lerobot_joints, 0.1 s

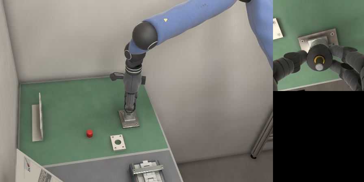R joints 135 44 -135 110 -69 26 -133, 716 -346 85, -1 0 -100, 20 -98 -1, 38, tips 0 -31 177, 15 29 178, -15 30 178. Torso joints 521. Base. Camera 522 580 1007, 14 -73 -66, -96 -26 9
{"j1.pos": 135.4, "j2.pos": 43.9, "j3.pos": -135.5, "j4.pos": 110.1, "j5.pos": -69.4, "j6.pos": 25.6, "j7.pos": -133.5, "grip.pos": 25, "thumb_x.pos": 0.0, "thumb_y.pos": -31.0, "thumb_z.pos": 176.6, "index_x.pos": 15.2, "index_y.pos": 29.4, "index_z.pos": 178.0, "middle_x.pos": -15.2, "middle_y.pos": 30.2, "middle_z.pos": 178.5, "t1.pos": 521.4, "forward.pos": 0.0, "left.pos": 0.0, "turn_left.pos": 0.0}

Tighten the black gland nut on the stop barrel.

{"j1.pos": 134.3, "j2.pos": 44.3, "j3.pos": -133.9, "j4.pos": 109.7, "j5.pos": -70.8, "j6.pos": 25.3, "j7.pos": -111.3, "grip.pos": 14, "thumb_x.pos": 0.0, "thumb_y.pos": -6.6, "thumb_z.pos": 166.5, "index_x.pos": 15.2, "index_y.pos": 12.5, "index_z.pos": 172.0, "middle_x.pos": -15.2, "middle_y.pos": 11.2, "middle_z.pos": 171.4, "t1.pos": 520.6, "forward.pos": 0.0, "left.pos": 0.0, "turn_left.pos": 0.0}
